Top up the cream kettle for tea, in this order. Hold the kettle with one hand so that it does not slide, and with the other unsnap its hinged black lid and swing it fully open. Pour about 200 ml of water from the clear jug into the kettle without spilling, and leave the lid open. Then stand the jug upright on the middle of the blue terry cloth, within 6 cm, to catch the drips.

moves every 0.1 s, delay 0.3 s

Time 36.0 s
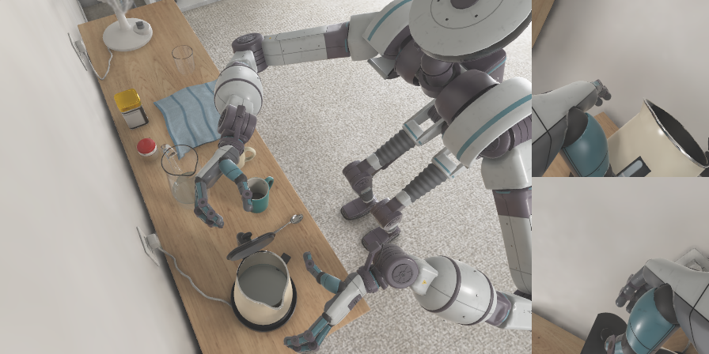C559 R476672335545504411411501455050t522523653i530593654m505593654e485707503 L514712295409533525527500596119t521544630i530340631m506340632e677733287

R478495525496500497500 L520478488502510502500e525485506
R484497517497500498500 L514484491501508502500e517490504
R487498513498500498500 L510487493501506502500e512492503
R487498513498500498500 L510488494501506501500e510493503
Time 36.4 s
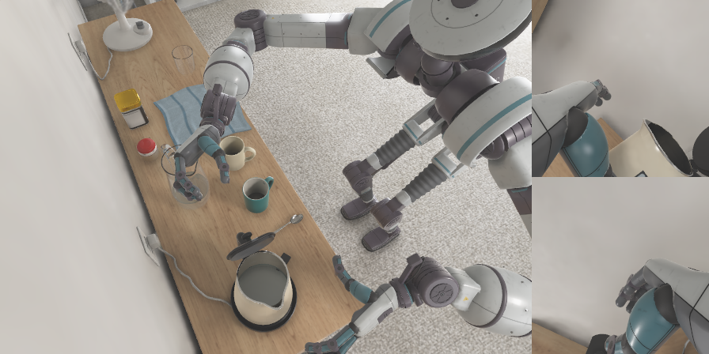C559 R463668350546495411411503454050t522523653i530593654m505593654e486695519 L527701290413530538539499592119t521544630i530340631m506340632e695717286

R487495514498500498500 L510487494501506501500e509495503
R488497515498500498500 L511487494501506502500e510494503
R484497518498500498500 L514484492501508502500e513488502
R479496524497500497500 L517478490501510502500e512490503
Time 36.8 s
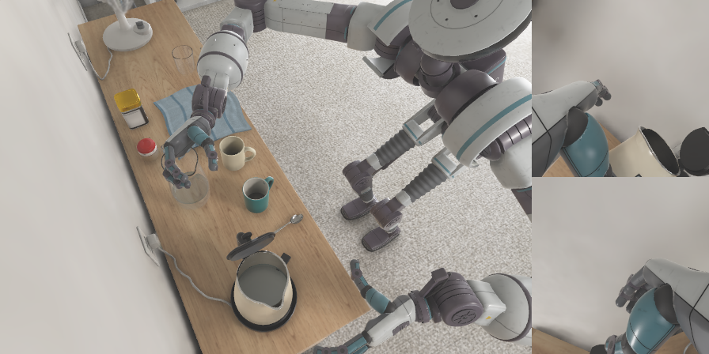C559 R457666356546489412411504454050t522523653i530593654m505593654e486678525 L532694288416528547549498587119t521544630i530340631m506340632e701713287

R477493527496500497500 L520475488502511503500e504508506
R474493531495500496500 L523471487503513503500e496522507
R467494536495500495500 L526469485503515504500
R464496540494501495500 L524469487502515504500
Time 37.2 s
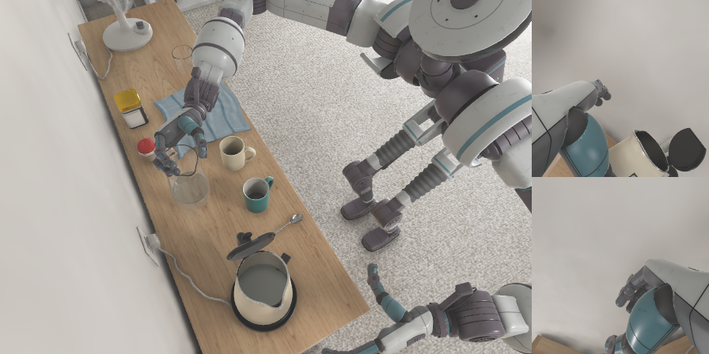C559 R450665364545484412412505454050t522523653i530593654m505593654e488665529 L538687285422525557558499581119t521544630i530340631m506340632e705709288

R464502541494503495500 L520474490502513503500
R465508541494506495500 L512483494501509502500
R467514540494508495500 L505493498
R468518539494509495500e507517514
